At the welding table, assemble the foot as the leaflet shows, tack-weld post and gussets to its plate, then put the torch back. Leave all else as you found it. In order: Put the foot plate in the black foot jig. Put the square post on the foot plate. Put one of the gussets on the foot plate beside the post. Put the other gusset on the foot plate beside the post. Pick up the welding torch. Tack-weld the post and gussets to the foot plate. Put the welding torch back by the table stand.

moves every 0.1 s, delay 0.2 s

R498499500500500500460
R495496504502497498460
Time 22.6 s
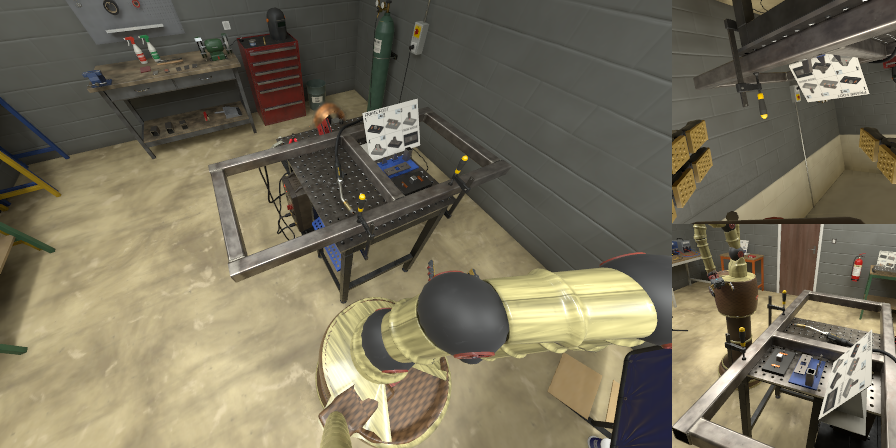C554 R605688336520521596404486523132e599570270

R490492510505492494460
R484488516508487490500
R479485520511483487460
R476482520513481485460
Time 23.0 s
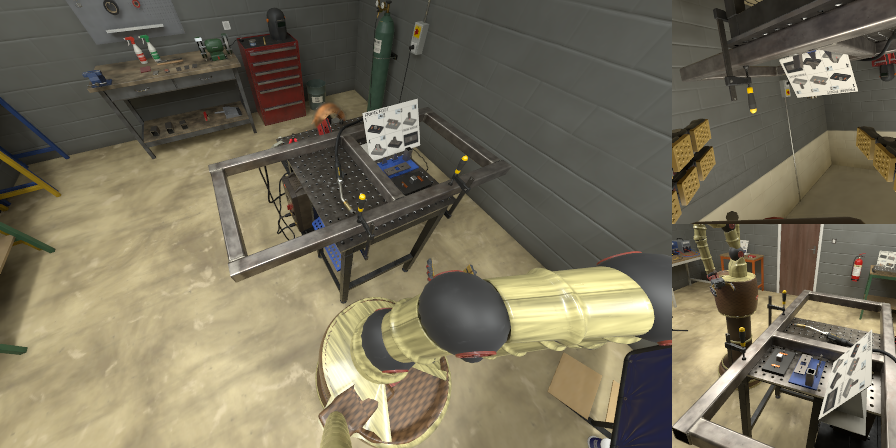C554 R602686340512514598401492513121e601573272

R476481519515481484468
R476480516515481483500
R476481515515481483500
R477481513515481483500
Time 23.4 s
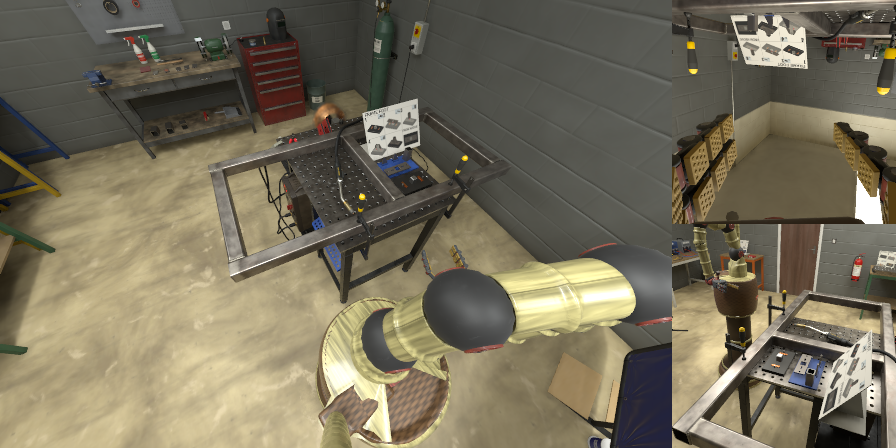C554 R592679348485495599402515486085e603578279

R477482512515481484500
R479482511515481483500
R479482511515481483500
R479483511515481484500
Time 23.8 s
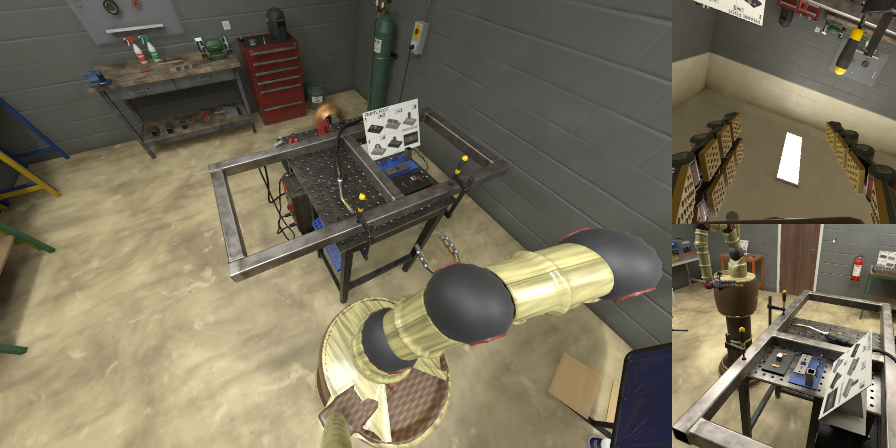C554 R583672353457483588416543467080e603580289

R479484510515481484500
R479485510515481484500
R480485509516482485500
R480485510516481485500
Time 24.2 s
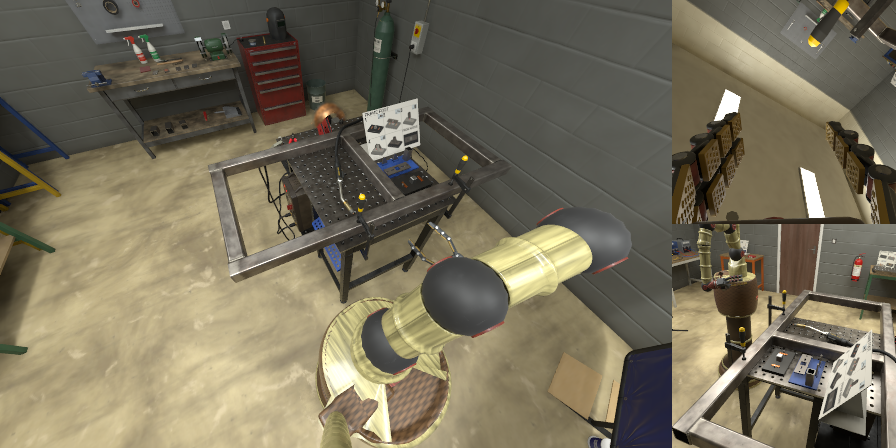C554 R575665357430480568440568459080e599579299

R480486510515481485500
R480486510515481485500
R480487509515481485500
R480487510516481485500
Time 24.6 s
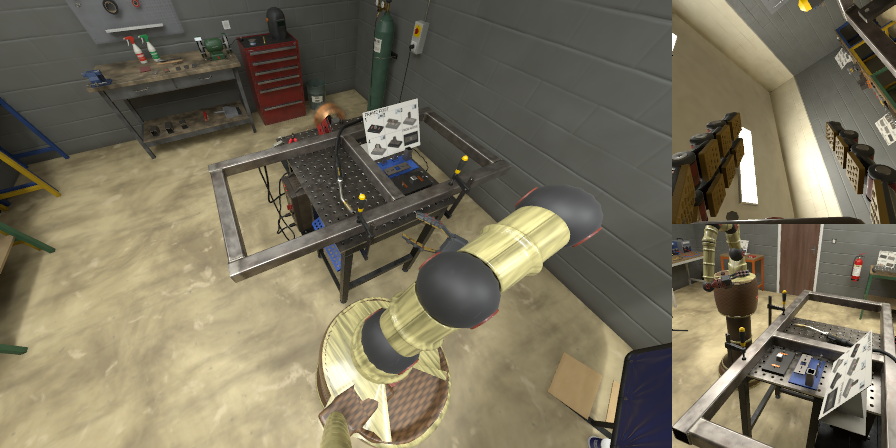C554 R567660362411485542468587463080e592576309

R479487510516481485500
R479488510515481486500
R480488510515480486500
R480489510515480486500
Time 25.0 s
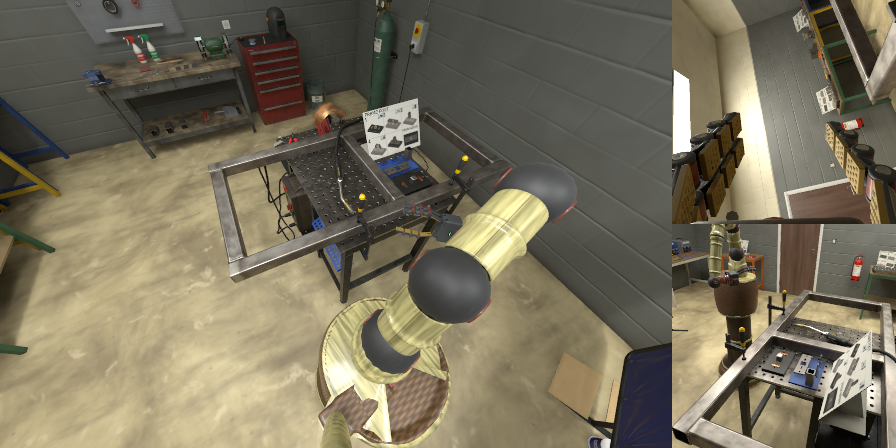C554 R558655366401499514496598479080e583570316

R479489510516480486500
R479489510516481487500
R479490510516481487500
R480490511516480487500
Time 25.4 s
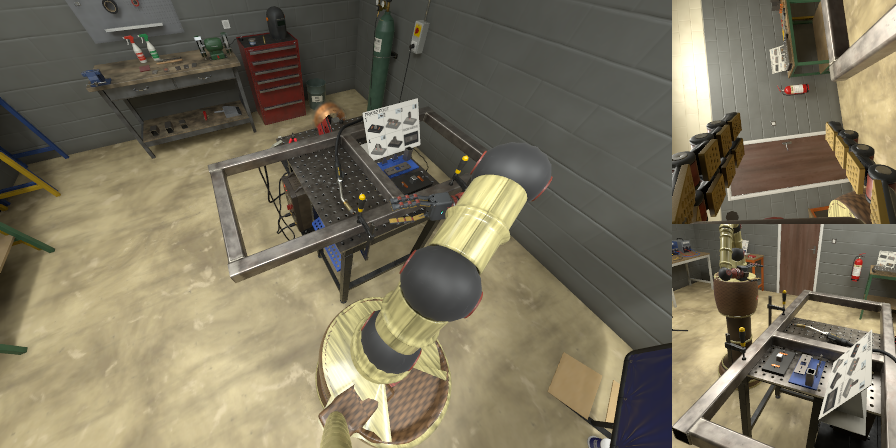C554 R550652371403519487519598503080e571565321

R480491511516480487500
R480492512516480487500
R479492511516480487500
R480493512516480487500
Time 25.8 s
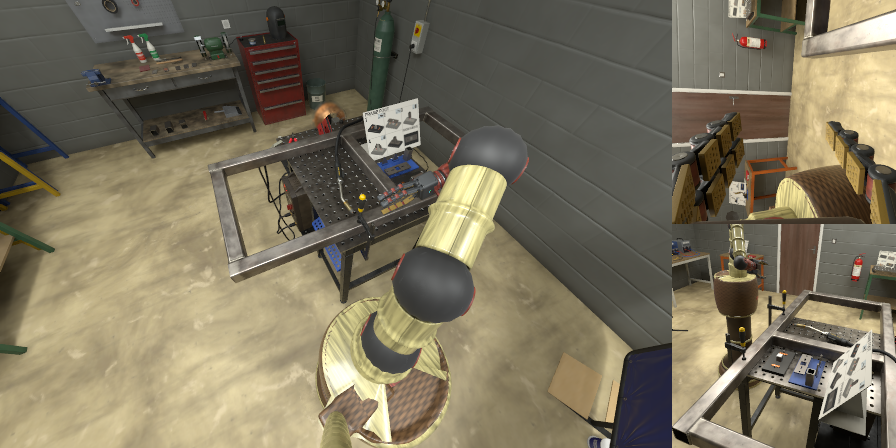C554 R542648377415542467531589533080e560559324

R481493513516480487500
R482494514516480487500
R482495515516481487500
R482496516517481487500
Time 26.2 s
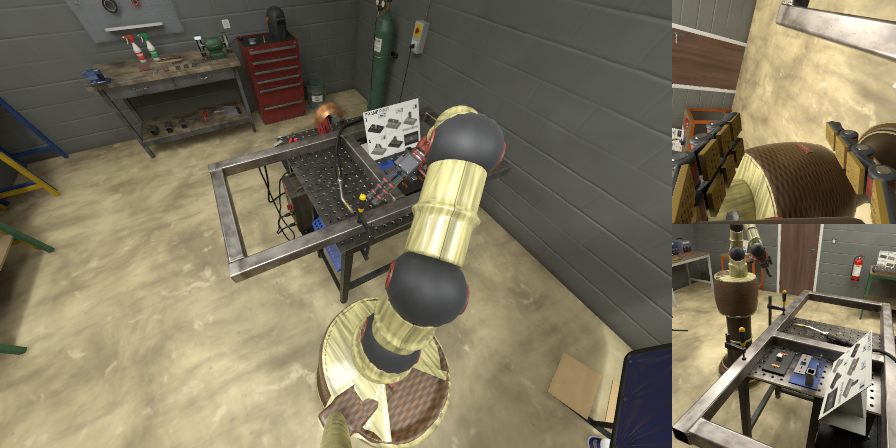C554 R534646383437565457533572561080e549555323

R482496516517480487500
R483496517516480487500
R483498519516480487500
R484500521516480488500
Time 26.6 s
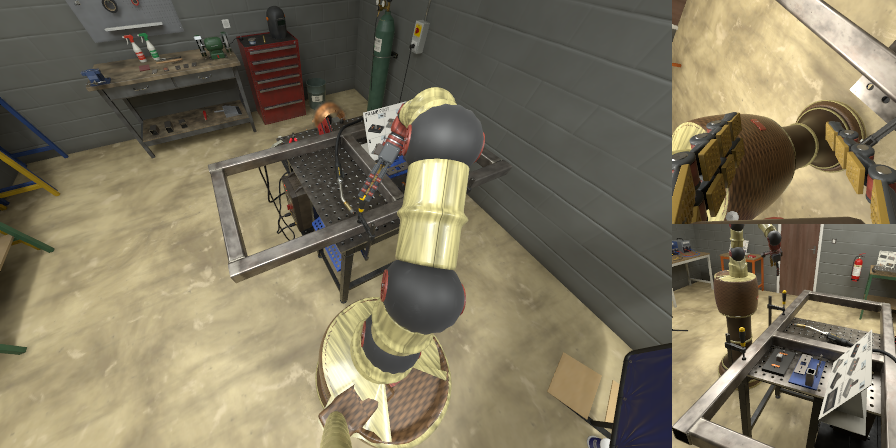C554 R527645390464584460523550583080e538551321

R484500522516479488500
R484502523516479487500
R483503524516479487500
R482506524516479488500
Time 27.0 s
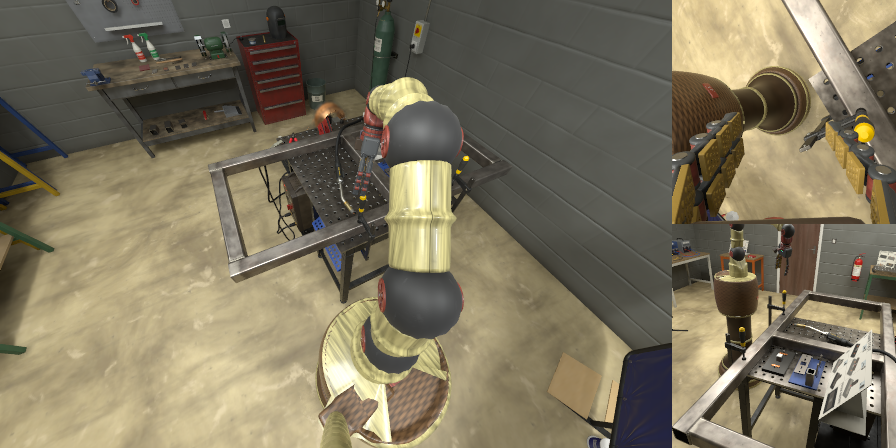C554 R521646400490596473503528596080e530549319

R482508525516479488500
R482511525515479488500
R481513525514479489500
R482514520512481491500
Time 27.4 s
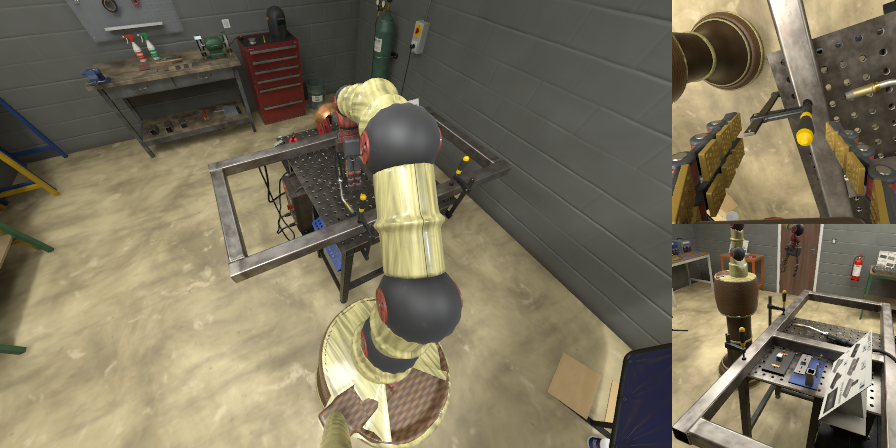C554 R513649412513599494476509597080e522549317

R485512514509485493500
R491507508506491496500
R497503502503496498500
hold
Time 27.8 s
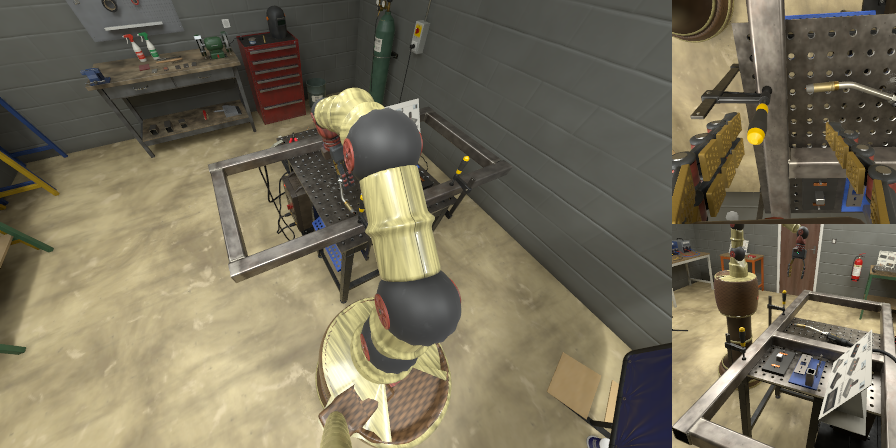C554 R507654419523597511456501590080e518551316

hold
hold
hold
R500498498
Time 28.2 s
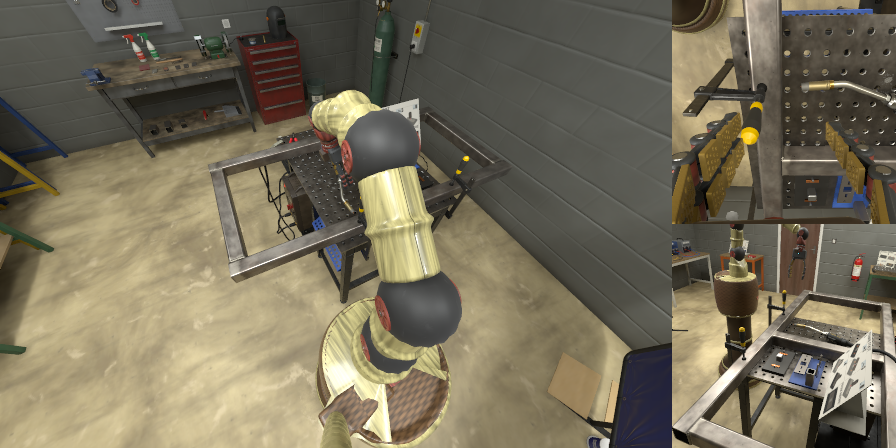C554 R507654419523597512455500589080e517551316

R500497497
hold
hold
hold
hold
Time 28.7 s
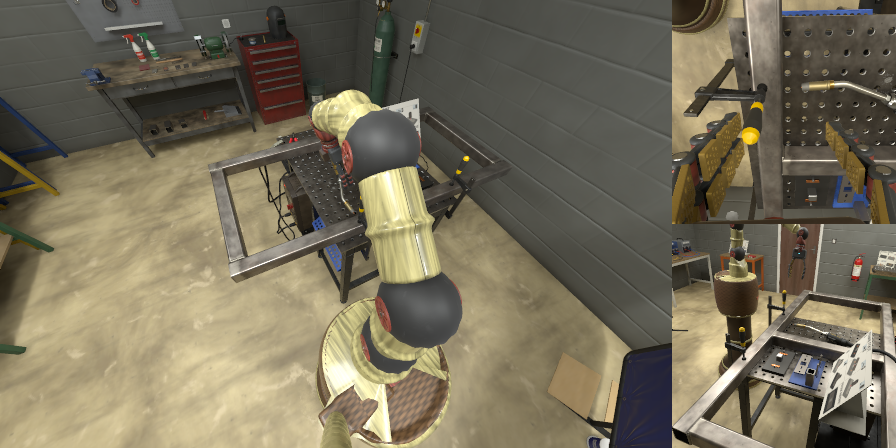C554 R507654419523597512455500589080e517550316

hold
B501496500
B503489500
B505481500
B507473500
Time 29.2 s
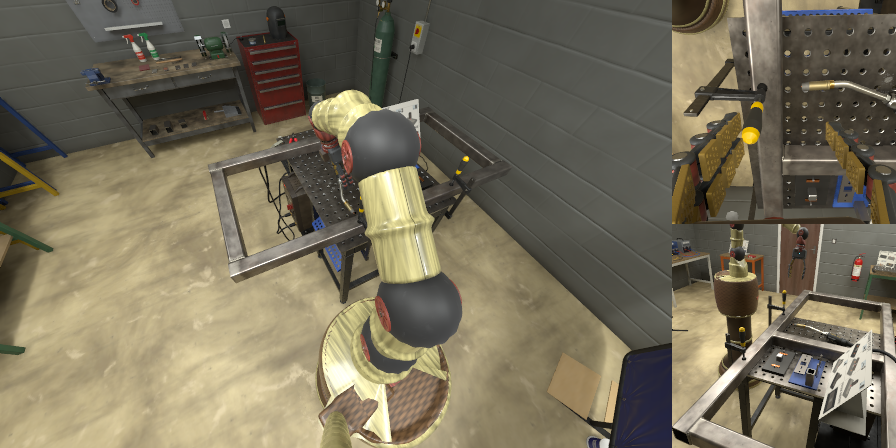C554 R507654419524596512455500589080e519550317

B509465501
B511458501
B512452500
B514447500
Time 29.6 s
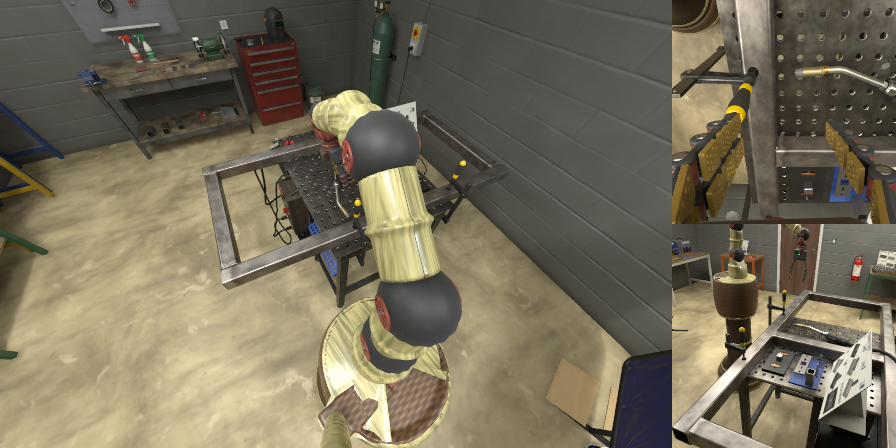C554 R507654420524596512455500589080e518551317

B515441501
B516437501
B517433501
B518430500
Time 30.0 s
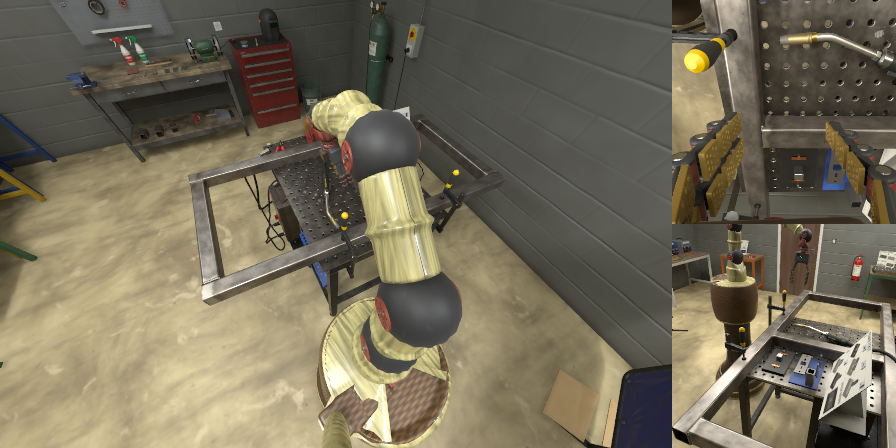C554 R507654419524596512455500589080e518551316

B519428500
B519427501
B519427501
R501498498 B519428501
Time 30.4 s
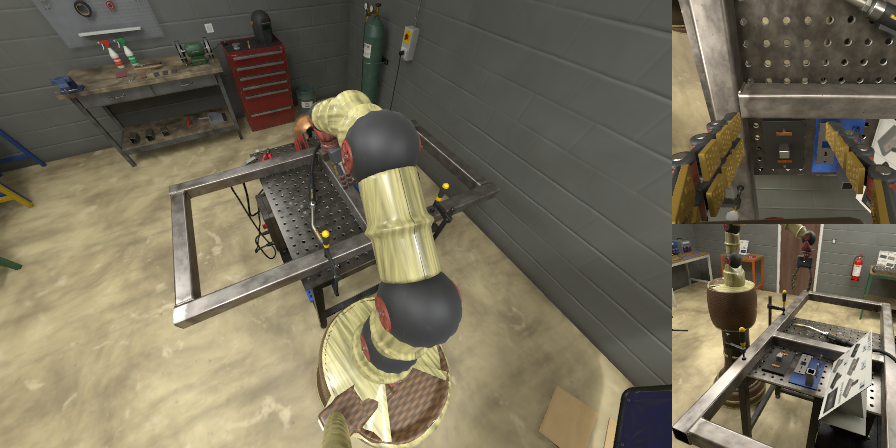C554 R507654419523597512455500589080e517551316

B519429500
B518431501
B517435501
B515439501
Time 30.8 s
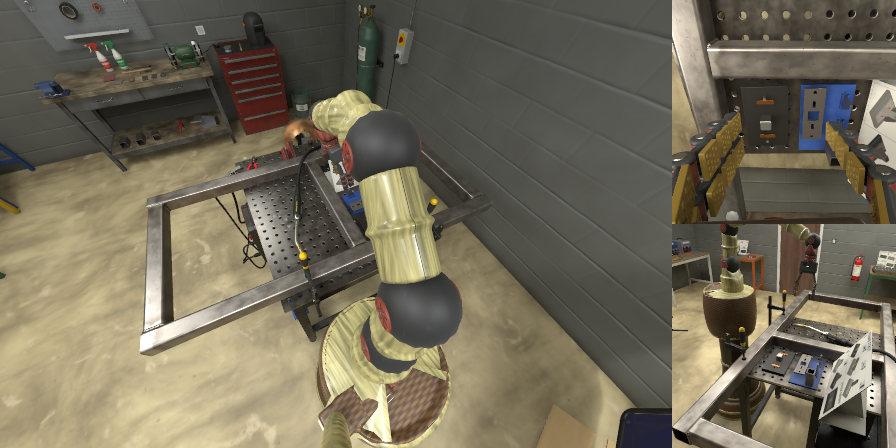C554 R507654419523597512455500589080e517550315

B514444500
B513449500
B512456500
B510462501
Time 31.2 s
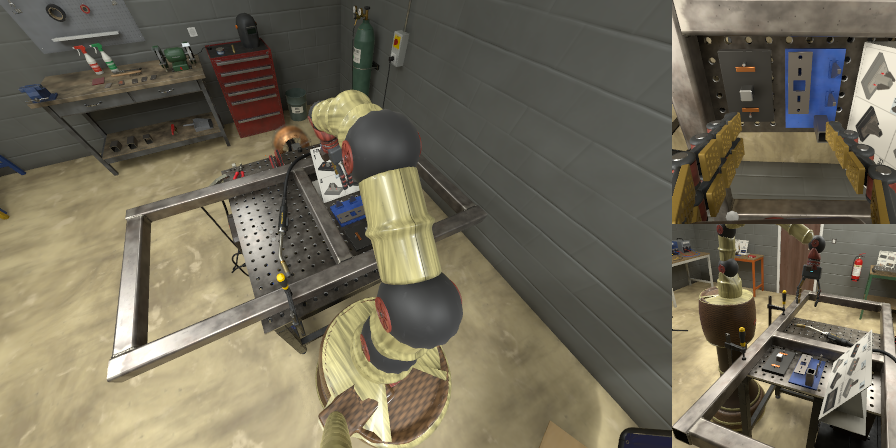C554 R506654418523597512455500589080e517550315

B508469501
B506477500
B504485500
hold
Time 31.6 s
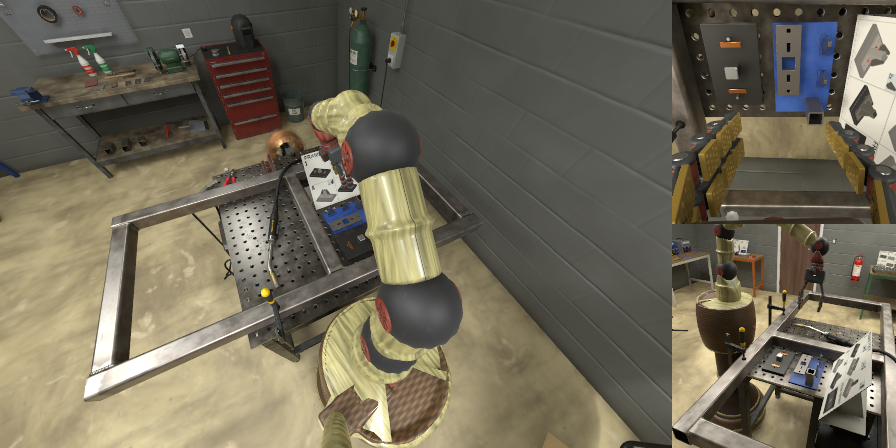C554 R506654418523597512455500589080e517550314

hold
hold
hold
hold
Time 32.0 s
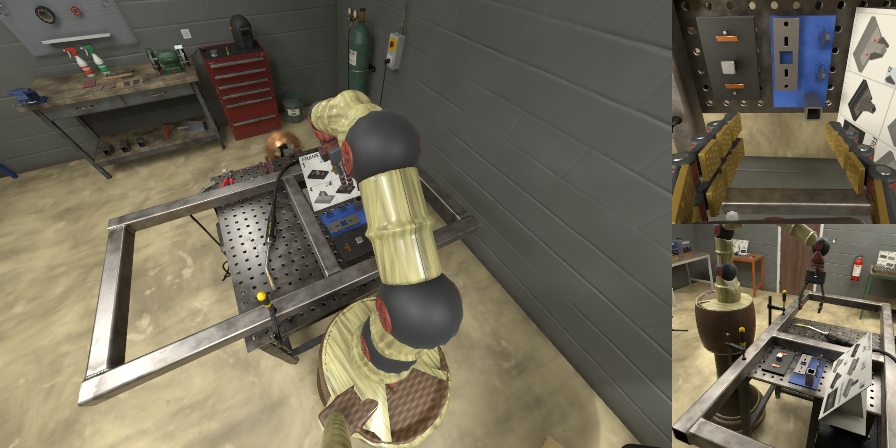C554 R506654418523597512455500589080e517550315

R502511500
R502524498
R503539497
R503546497
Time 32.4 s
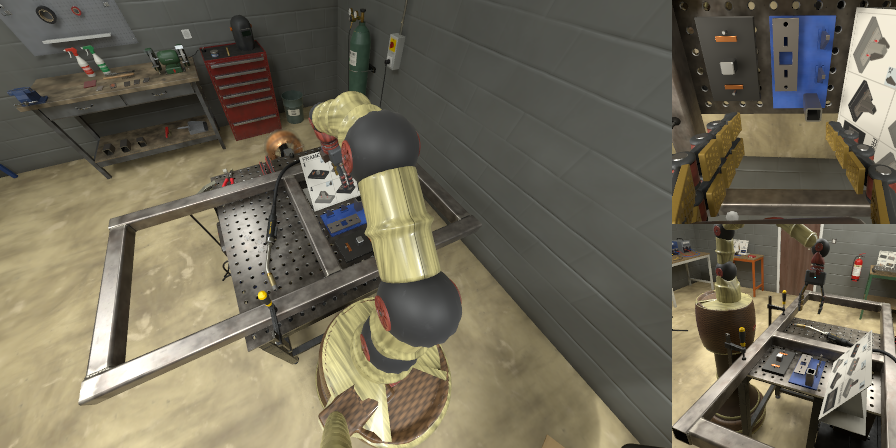C554 R507659419523597511455500589080e517552317

R503552497
R503553497
R503553497
R504553496501501500500
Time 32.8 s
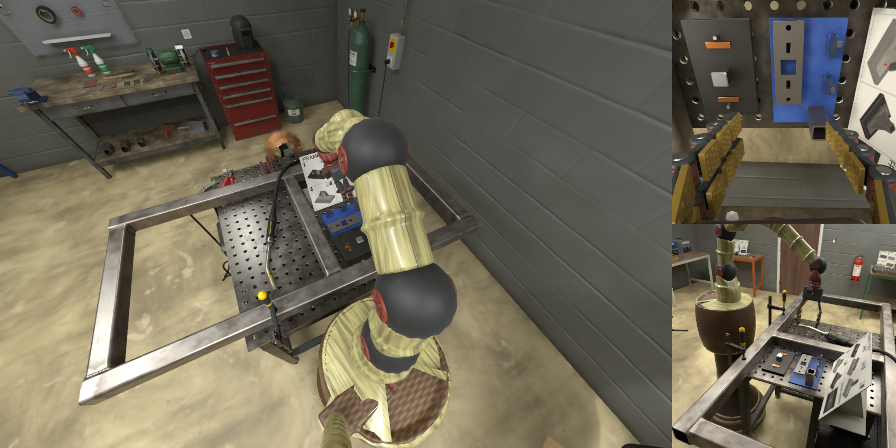C554 R508680419523597511455501589080e516559324

R504551496
R503548497
R502538498
R502527497
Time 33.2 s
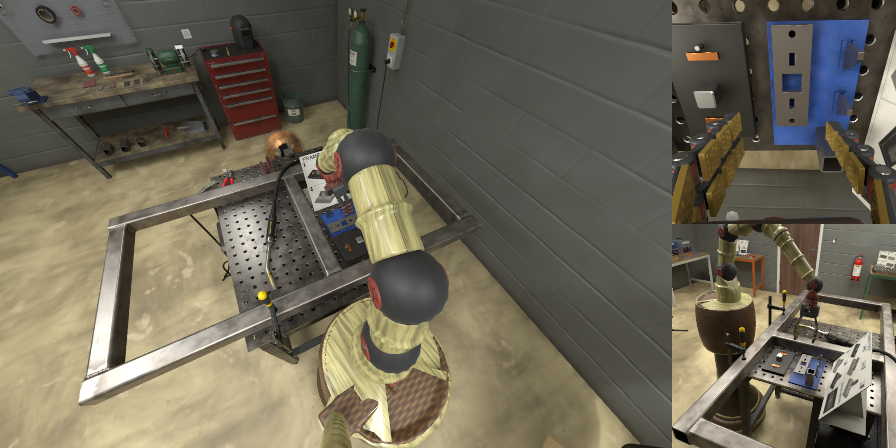C554 R510702418524596511456500590080e514568332

R501512498
hold
R500498498
hold
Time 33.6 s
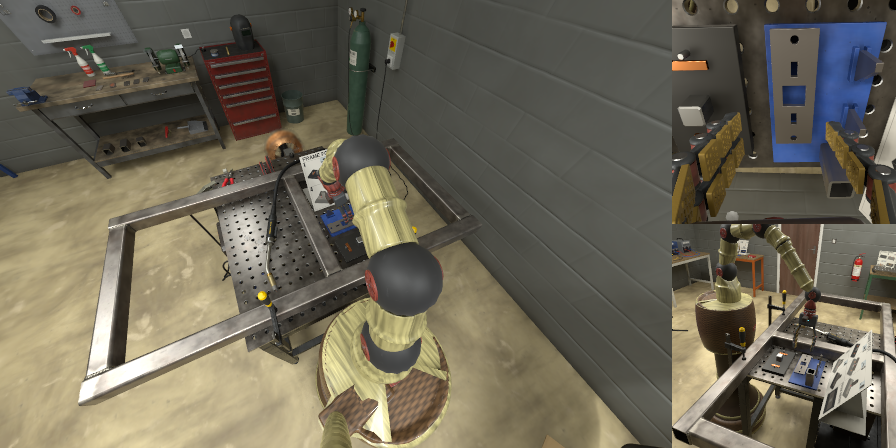C554 R510710417524596512456500590080e514572334

R500500499
R500510502500501500500
R500522505
R500533507500501500500
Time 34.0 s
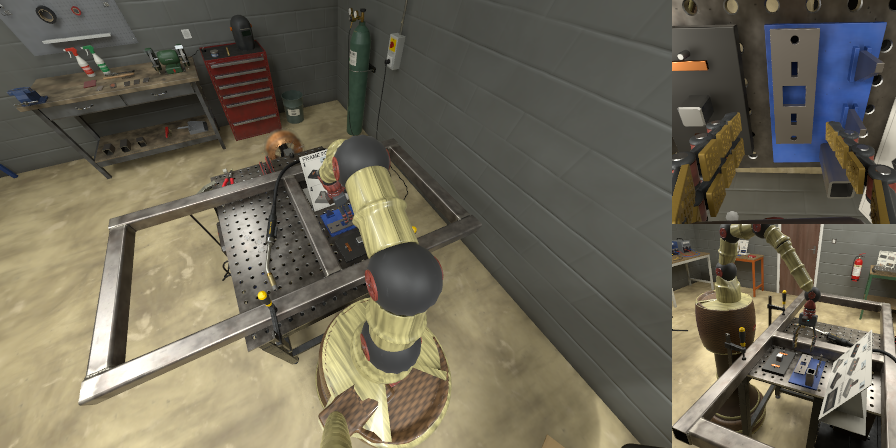C554 R510711418524596512456500590080e513573336

R499535508500501500500
R499530505
R500522502
R500517499
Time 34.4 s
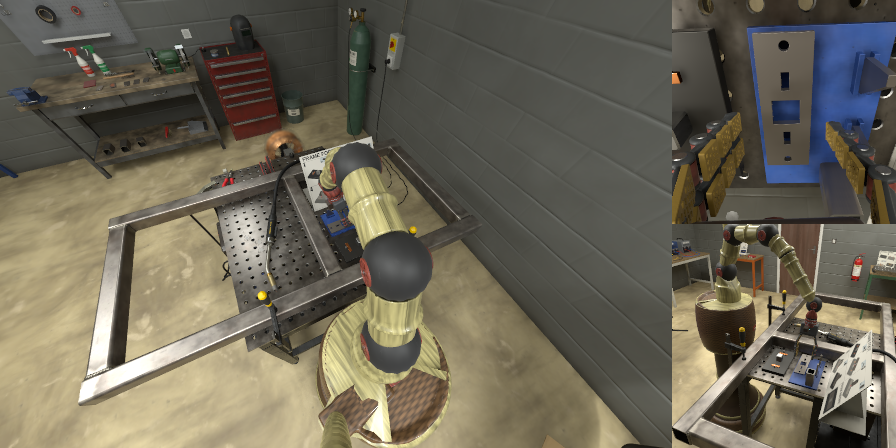C554 R510726421524597510458501591080e512583343

R500514498501500501465
R500509498
R500502499
R500499499
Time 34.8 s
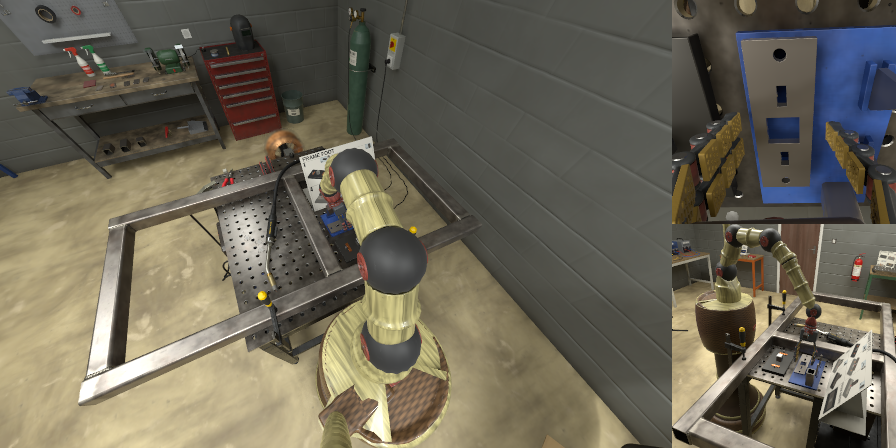C554 R510732421523597510458500591080e511587345

hold
Re498508501
hold
hold
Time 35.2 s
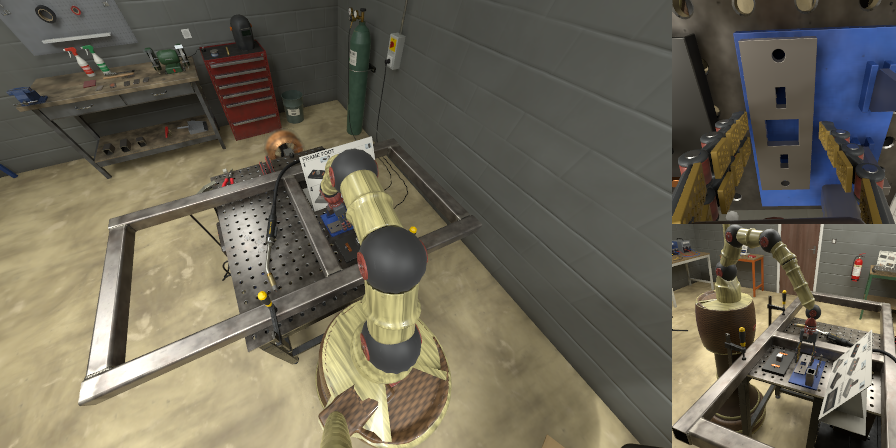C554 R510732421523597511458500591059e511588345

hold
hold
hold
R499497499
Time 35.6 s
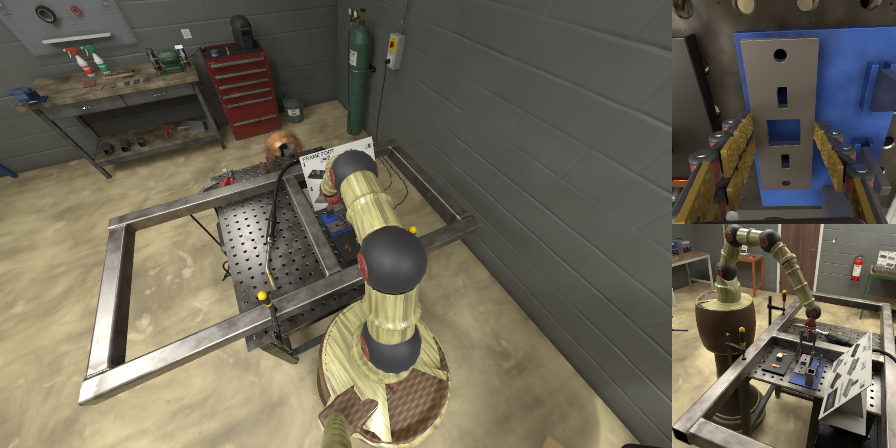C554 R510732421523597511458500591057e511588345

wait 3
R499485499
R500473497
R505465490
R513468477
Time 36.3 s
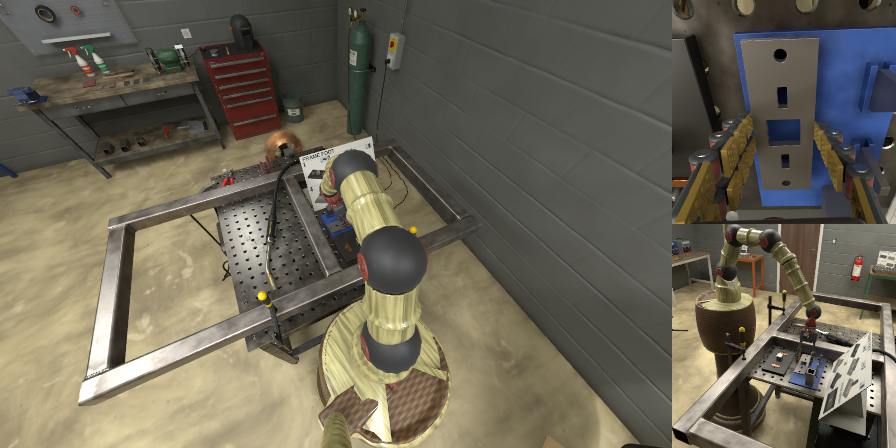C554 R510730421523597511458500591057e512584342

R522479465
R527490456
R529498452e513487477
R528498455e513489478
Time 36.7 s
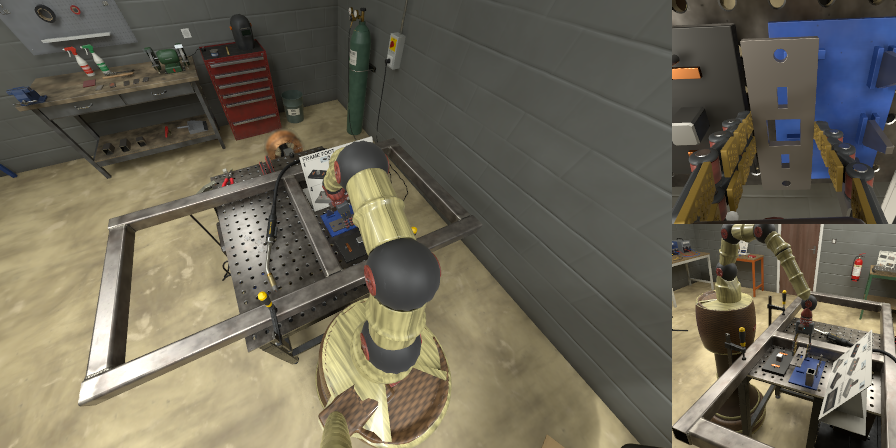C554 R516720411523597511457499590057e517574333

R522498463499500499500e510492483
R516497473e506494489
R507497486e502498496
R502497495e500500501
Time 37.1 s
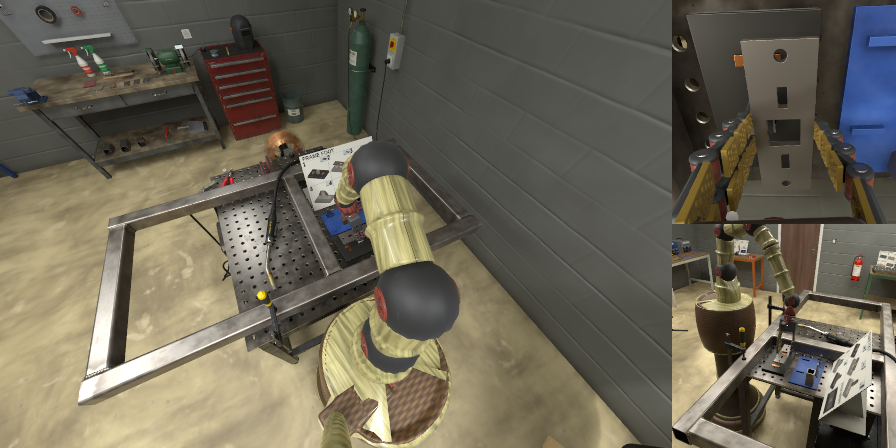C554 R526720395523597511457499590057e521569325

Re499501503
hold
R500497498
R500501497500500500500
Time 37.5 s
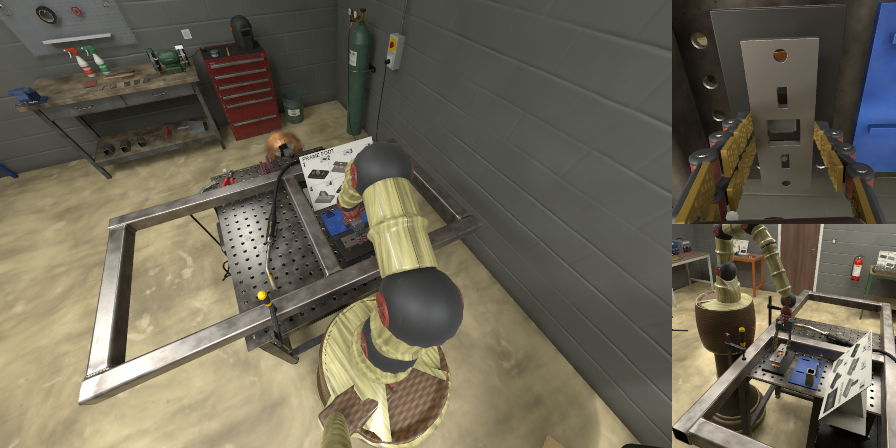C554 R528721393523597510457501590057e522569325

R500506497499500499500
R500510498
R500510499
R500510498
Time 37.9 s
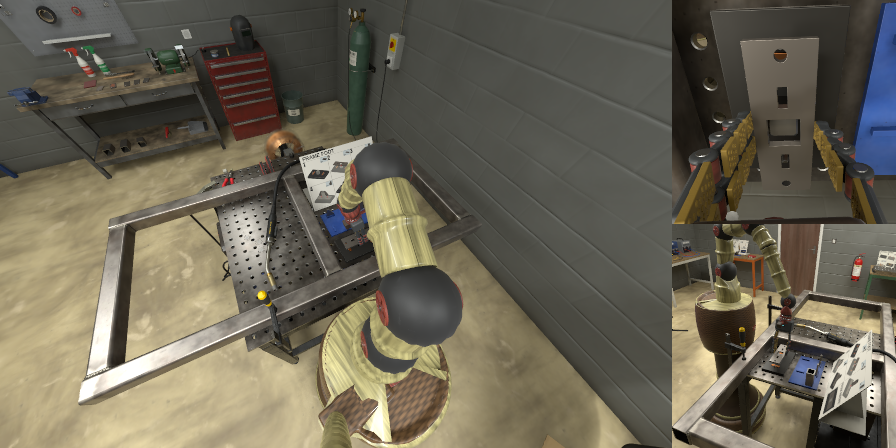C554 R528723393524597510457502590057e521571327

R500510499
R500508499
R499507499
R499504499
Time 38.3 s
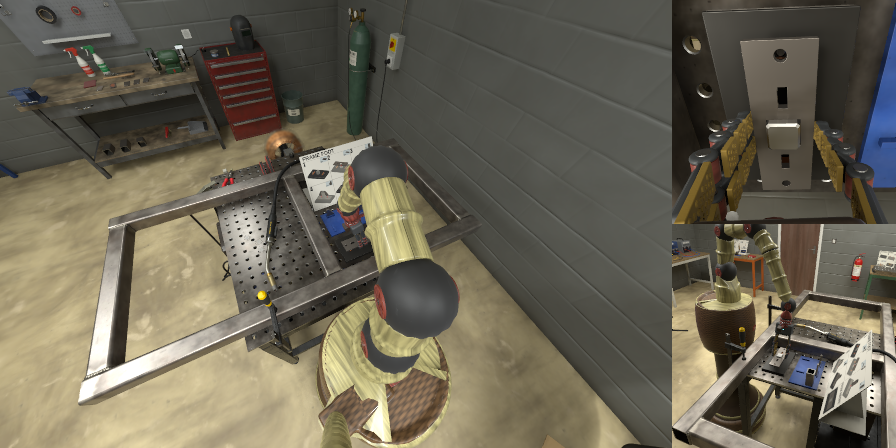C554 R528729393524597509457502590057e521575329

hold
hold
R500499499500500500513
hold
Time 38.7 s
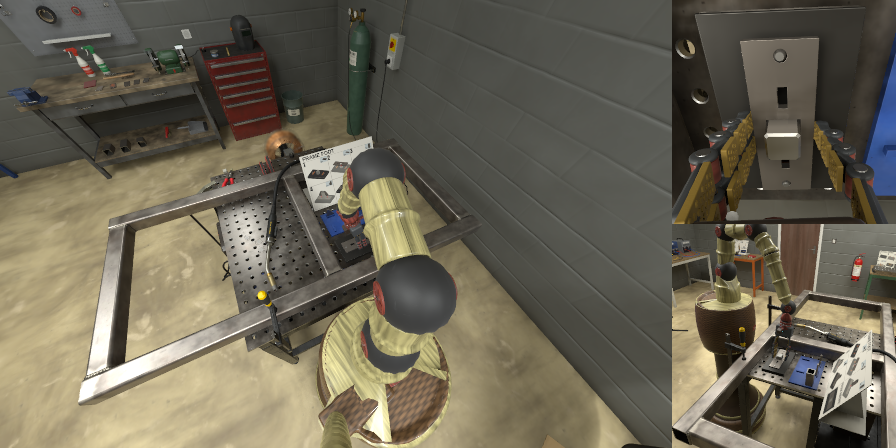C554 R528731393524597509457502590057e520576330

hold
hold
hold
hold
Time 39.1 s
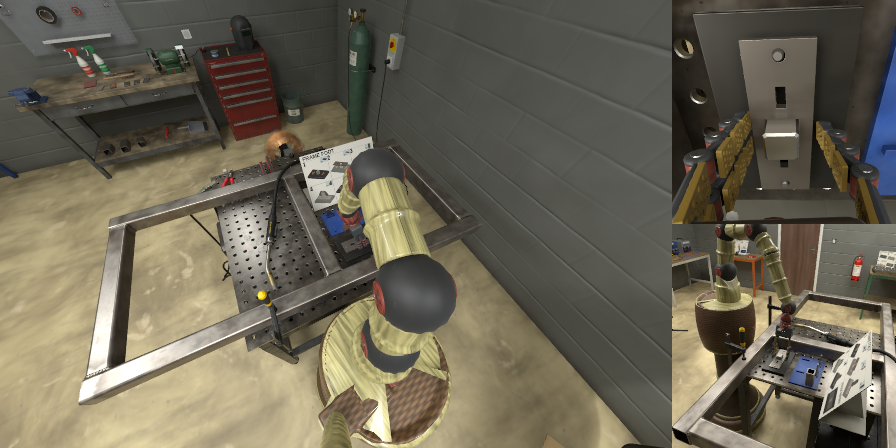C554 R528731393524597509457502591070e521576330

R500491498
R500479498
R500466505
R500458514501500499500
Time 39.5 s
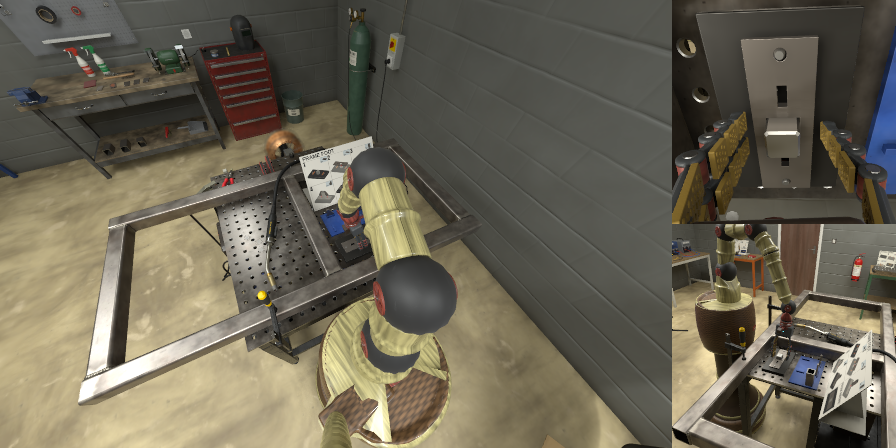C554 R528728393524597509457502590071e521574328

R501462530501500498500
R501476544501500496500
R502489554502500495500
R502493558503500495500
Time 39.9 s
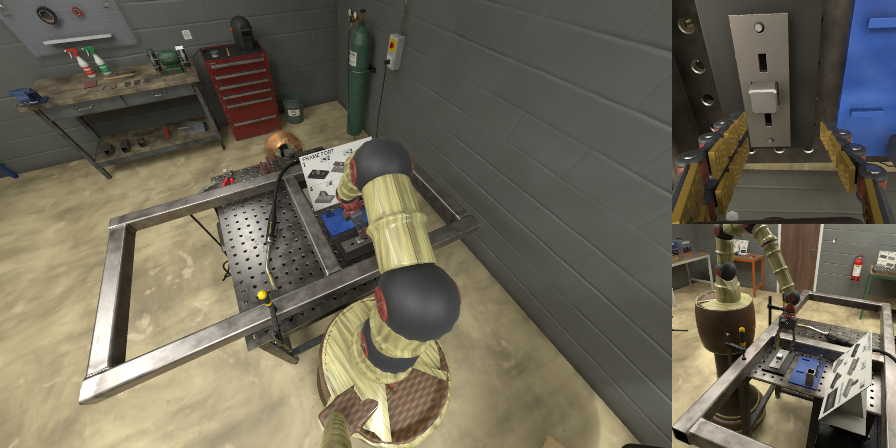C554 R528714405527596511457501590071e521569330

R503491558503500496500
R503490556504499496500
R503490554504499495500
R502490553504500495500
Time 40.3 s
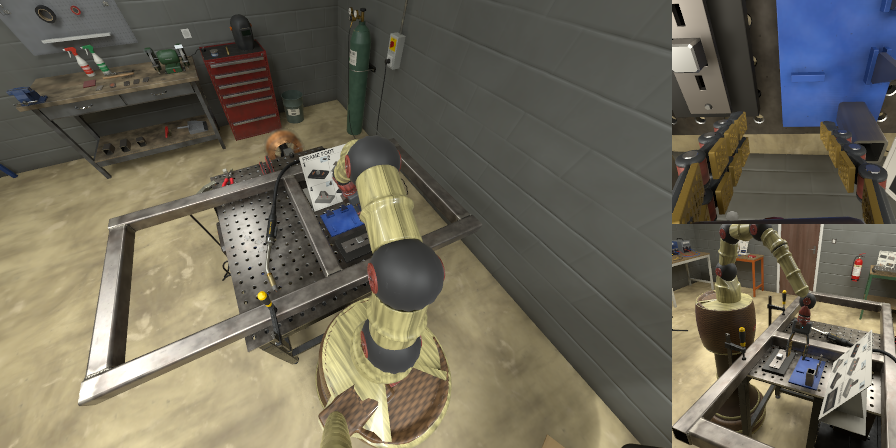C554 R530711428532594514457502590070e519576340

R501491548504500496500
R501494537503500497500
R501496522503499498500
R501496509
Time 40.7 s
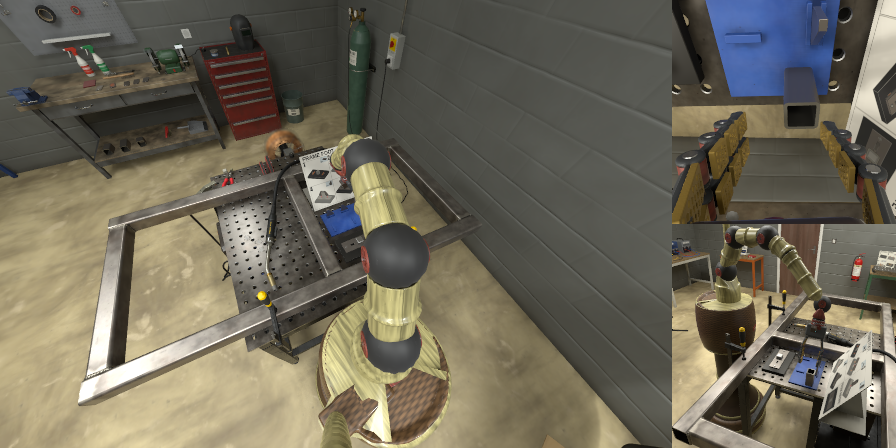C554 R530708447538591516458501591071e518585350

Re498509502
hold
hold
hold
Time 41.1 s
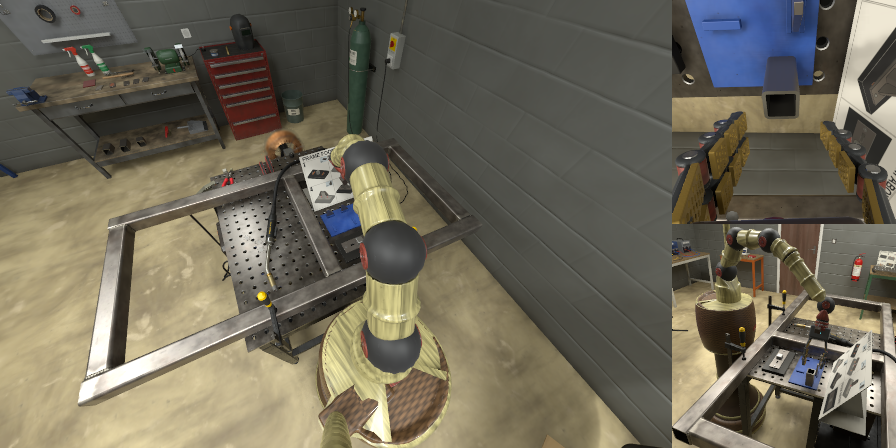C554 R530708450538591519457500590071e518586351

hold
R500509498
R500519497500501500500
R501526496
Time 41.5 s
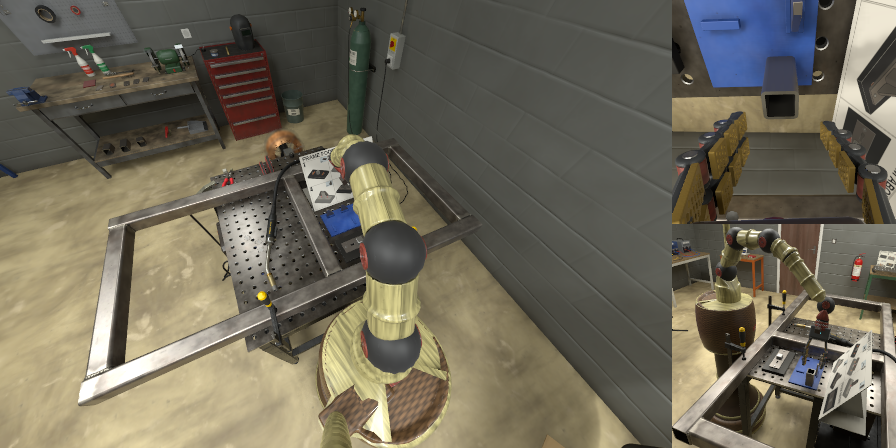C554 R530709450538590519457500590071e518587351

R500524498500500500500
R500521498
R499518498500500500460
R499510498501500500460
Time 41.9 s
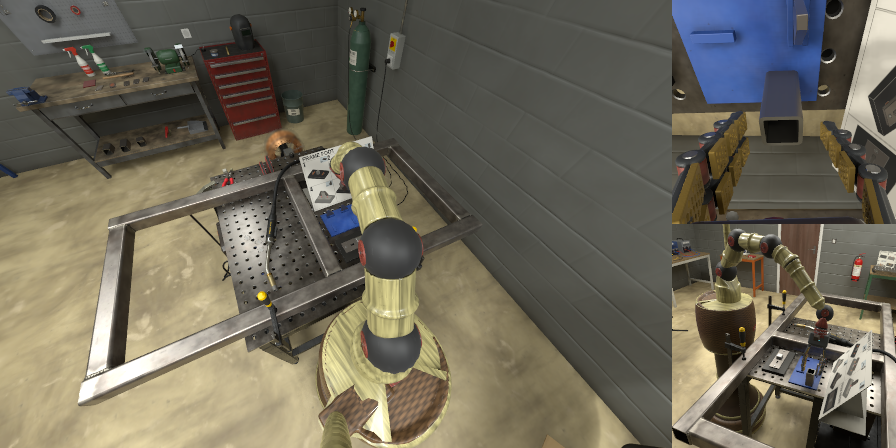C554 R531720450538591518457500590071e517593354

R500503498501500500460
hold
R500497498500500500463
R500498499
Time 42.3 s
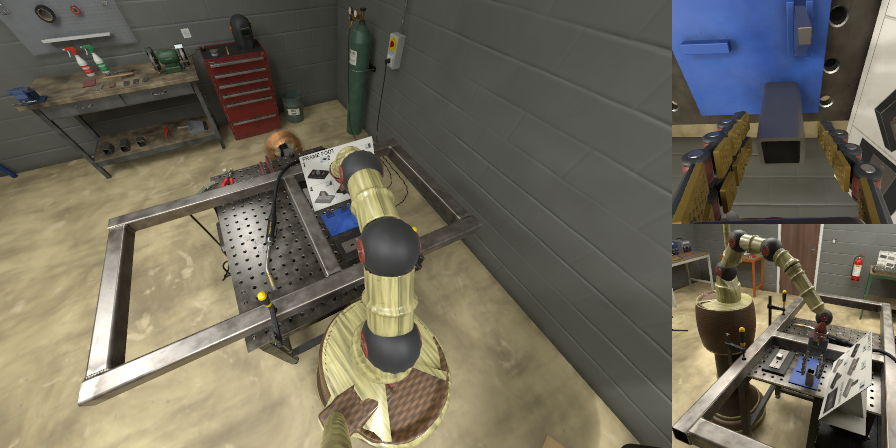C554 R531723450538591518457500591058e517595355

hold
hold
hold
hold
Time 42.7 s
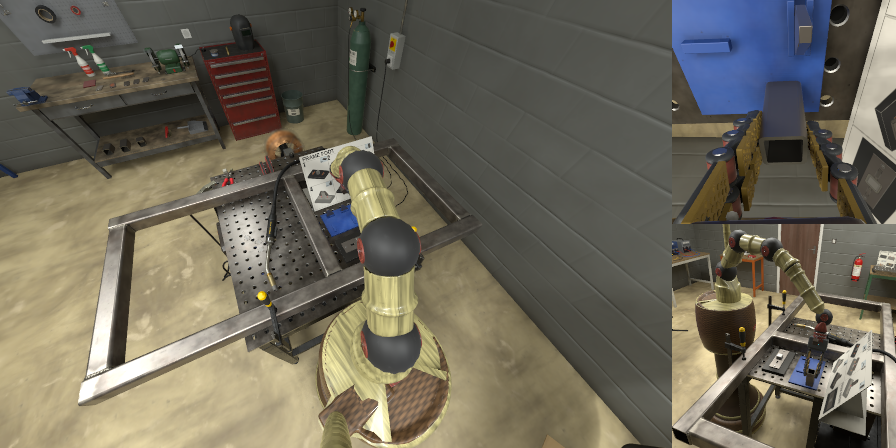C554 R531723450538591518457500591040e517596355

hold
R500485498
R500471497
R499459491e500478487
